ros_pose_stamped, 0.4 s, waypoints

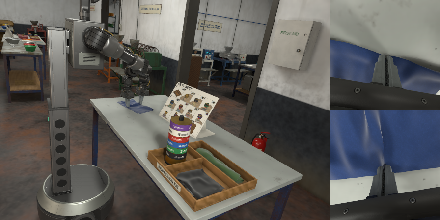R 402 102 21, 10 4 -99, 35 -94 0, 3. L 535 153 20, -10 -4 -99, 35 -94 0, 4. Base. Camera -228 -1581 654, 47 81 -34, 88 -46 12
right_pose: {position: {x: 0.4024, y: 0.1023, z: 0.0213}, orientation: {x: -0.983, y: -0.177, z: -0.050, w: 0.011}}
right_gripper: {position: 0.0025}
left_pose: {position: {x: 0.5355, y: 0.1528, z: 0.0199}, orientation: {x: 0.983, y: 0.177, z: -0.053, w: 0.010}}
left_gripper: {position: 0.0036}
base: {forward: 0.0000, left: 0.0000, turn_left: 0.000}

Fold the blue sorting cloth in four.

right_pose: {position: {x: 0.4015, y: 0.1022, z: 0.0343}, orientation: {x: -0.983, y: -0.178, z: -0.050, w: 0.011}}
right_gripper: {position: 0.0000}
left_pose: {position: {x: 0.5359, y: 0.1527, z: 0.0338}, orientation: {x: 0.983, y: 0.177, z: -0.054, w: 0.010}}
left_gripper: {position: 0.0000}
base: {forward: -0.0001, left: 0.0000, turn_left: 0.000}
